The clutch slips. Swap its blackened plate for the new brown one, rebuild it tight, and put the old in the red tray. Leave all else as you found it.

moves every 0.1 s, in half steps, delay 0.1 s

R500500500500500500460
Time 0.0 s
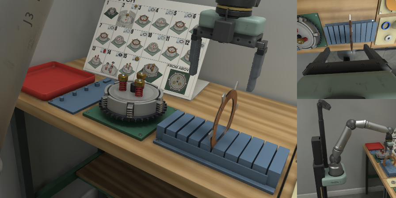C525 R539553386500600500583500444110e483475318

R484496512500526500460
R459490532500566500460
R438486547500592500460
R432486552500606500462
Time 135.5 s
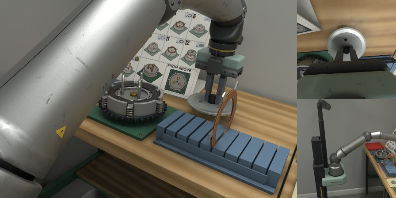C525 R549584427500600500582500443019e499510353

R499536498
R500520500
hold
R500500500
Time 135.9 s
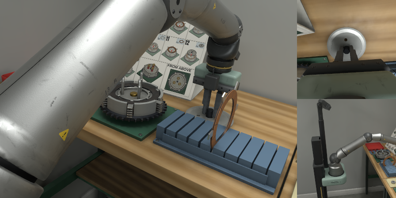C525 R549593427500600500582500443019e500512355

hold
hold
R500502500500500500510
R500502500500500500507
hold
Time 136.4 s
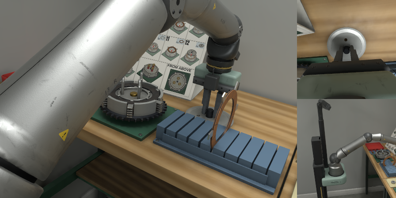C525 R549593427500600500582500443029e500512355

hold
R497478500500496500500
R493442497500488500500
R480420490500482500500
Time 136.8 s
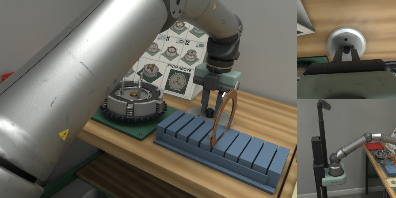C525 R549591427500600500583500444026e500511354

R460420482500480500500
R437432474500478500500
R418454466500478500500
R407474461500480500500
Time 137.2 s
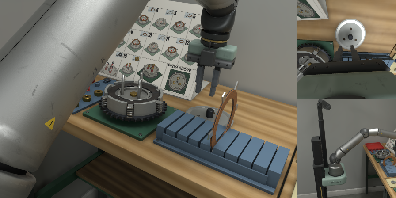C525 R540575423500600500591500458026e493498347

R406484459498482501500
R406488459498484501500
R406490459498482501500
R403492459500482500500
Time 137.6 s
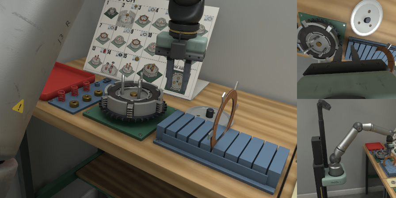C525 R519570414500600500596500471026e482484336

R406500459500482500500
R418516466498480501500
R442538475498480501500
R465548486500486500500
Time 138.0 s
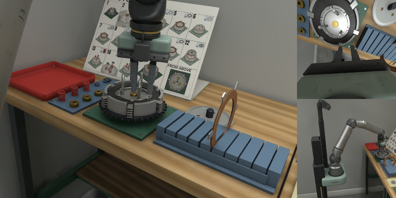C525 R499571406500600500599500486026e473476327

R485546493500494500500
R497534500
R501516502
hold
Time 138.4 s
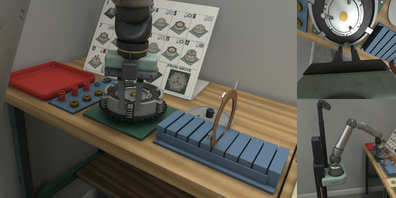C525 R494580404500600500600500493026e472477328

hold
R500500500500500500474
hold
hold
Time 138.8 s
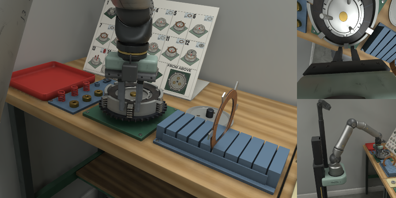C525 R494581404500600500600500493014e472477329

hold
R500492500
R500480500
R500466500
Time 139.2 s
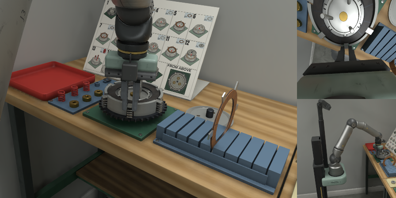C525 R494580404500600500600500493012e472477328

R500456500
R500450500
R500446500
R484450512500498500500
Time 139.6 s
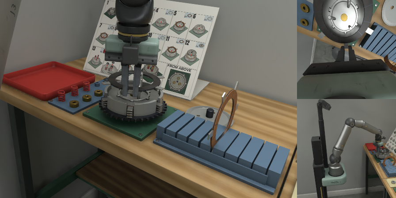C525 R494570404500600500600500493012e471475325

R455458533500494500500
R430474553500492500500
R416492561500492500500
R413504563501492502500
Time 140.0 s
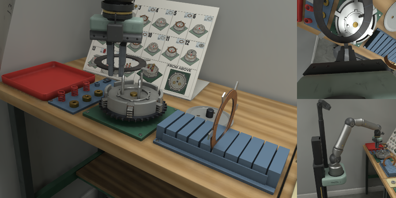C525 R483562412500600499600500497012e468475326

R413506563503492500500
R414508565502492499500
R413508563500492500500
R413510563501492502500
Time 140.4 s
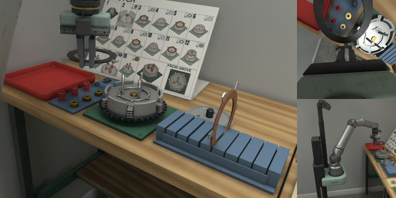C525 R463564427500600499600500503012e464481338

R413508563503492500500
R413514563503490500500
R416526561501490502500
R426544554500490500500
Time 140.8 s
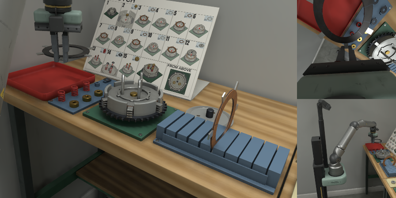C525 R444566441500600500599500510012e457490351

R437564546502490499500
R456574532503492500500
R479576518501492502500
R492556506
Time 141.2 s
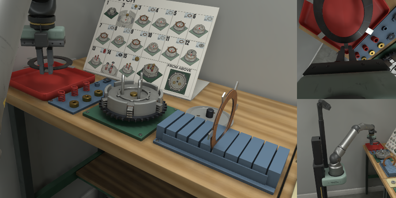C525 R432581450500600500599500517012e451503362

R496524501
hold
hold
hold
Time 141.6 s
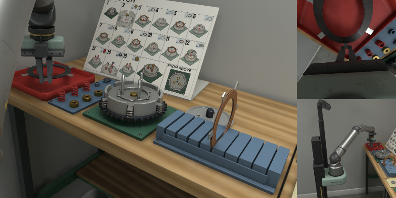C525 R431586450500600500598500518012e450506364

R502512499
R502524499
R502526499
R502522499
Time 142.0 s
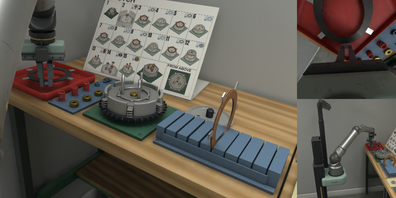C525 R431590450500600500598500518012e450507365

R502520499
R500518500
R500512500
R500504500
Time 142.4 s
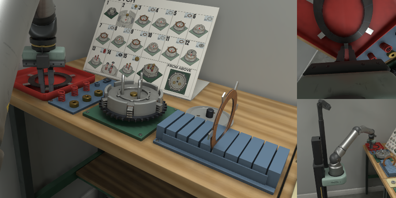C525 R431594450500600500598500518012e450508366

hold
hold
R500500500500500500514
hold
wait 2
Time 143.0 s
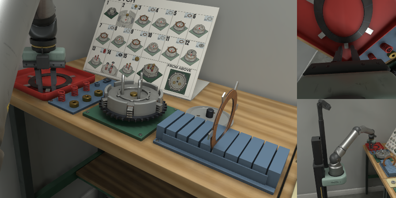C525 R431594450500600500598500518026e450508366

R500480500500498500500
R500442500500496500500
R502412499500494500500
R505400496500492500500
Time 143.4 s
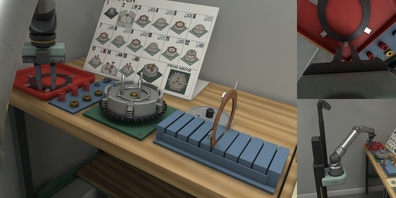C525 R431589450500600500598500520026e451506365

R515402489500490500500
R529404482500488500500
R546416471500490500500
R561432461500490500500
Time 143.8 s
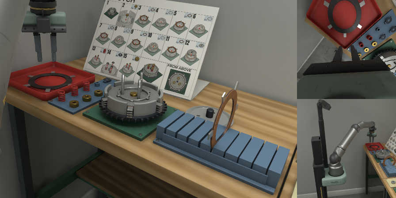C525 R435566447500600500596500527026e453499359

R572450453500490500500
R580470447500490500500
R585484443500490500500
R586490442500492500500
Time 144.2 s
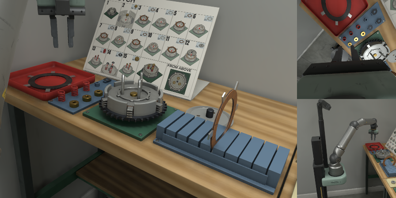C525 R450555437500600500594500535026e460487347

R586494442497492500500
R586496442496492498500
R588496441493492490500
R591494439486494478500
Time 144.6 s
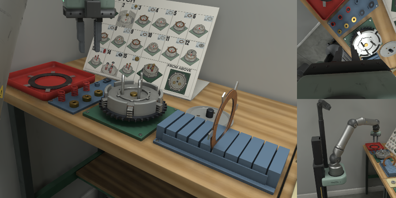C525 R470553424500600499591500541026e467479335

R593494437475498466500
R591494439467500455500
R588496444465500449500
R585496443463500445500
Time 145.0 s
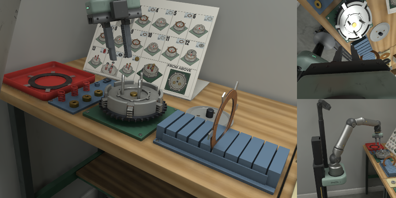C525 R490552410524596483588486545026e467477332

R585498443463500445500
R584500446464500444500
R582502446464500444500
R578504448463500445500
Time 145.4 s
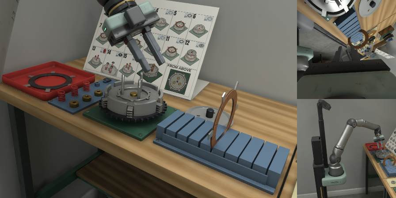C525 R509552397558571460578465552026e465479336

R577506449462500444500
R574510451463500445500
R567512456466498450500
R557512463470498455500
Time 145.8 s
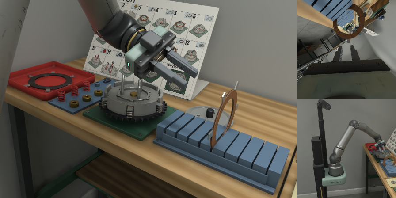C525 R527553385579528445561453564026e464485344

R538510475479500468500
R515504489492500486500
hold
hold
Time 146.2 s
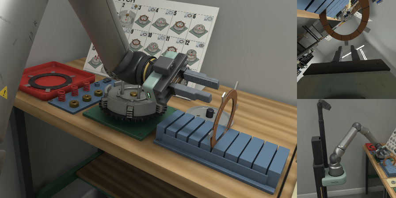C525 R536555379583500444549450572026e465492351

hold
R509502496
R517502490
R521502488
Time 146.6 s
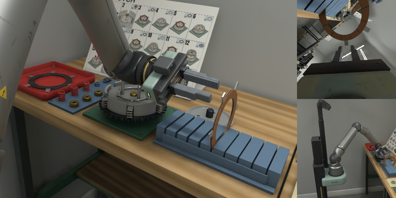C525 R536555379583500444549450572026e465492351

R519500489
R513500493
hold
hold
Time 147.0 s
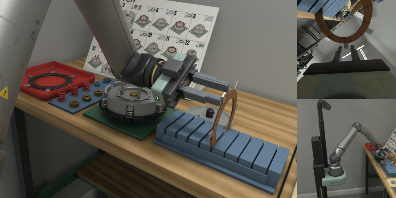C525 R540555376583500444549450571026e467491351

R500500500500500500474
hold
hold
hold
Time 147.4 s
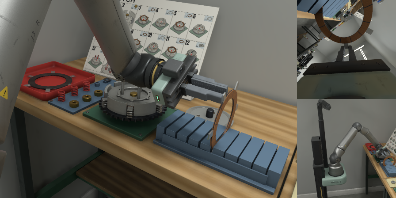C525 R540555376583500444549450571012e467491351

R500496500
R500480500
R500462500
R500448500502500499500
R500440500503500500500
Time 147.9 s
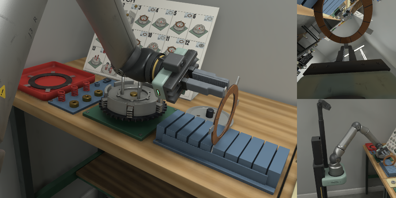C525 R540551376583500444549450571012e466489348

R503438493519500513500
R503444488537502527500
R493460493545504534500
R479480505545506534500
